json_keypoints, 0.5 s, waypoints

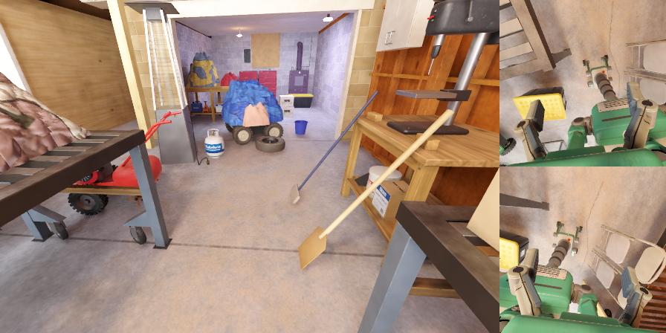R 435 -187 1458, 0 0 -100, 0 -100 0, 116. L 438 180 1470, 0 0 -100, 0 -100 0, 116. Base. Camera 1500 -390 1344, 89 13 -43, 13 -99 -2
{"right": {"points": [435.5, -187.0, 1577.9, 435.3, -119.0, 1457.9, 435.3, -255.0, 1457.9]}, "left": {"points": [438.5, 180.2, 1590.4, 438.3, 112.2, 1470.4, 438.3, 248.2, 1470.4]}, "base": [0.0, 0.0, 0.000]}

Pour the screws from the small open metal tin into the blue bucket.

{"right": {"points": [435.2, -186.5, 1578.1, 435.2, -118.6, 1458.1, 435.1, -254.6, 1458.1]}, "left": {"points": [438.3, 180.5, 1590.5, 438.2, 112.6, 1470.5, 438.2, 248.6, 1470.5]}, "base": [164.4, -20.8, -0.002]}
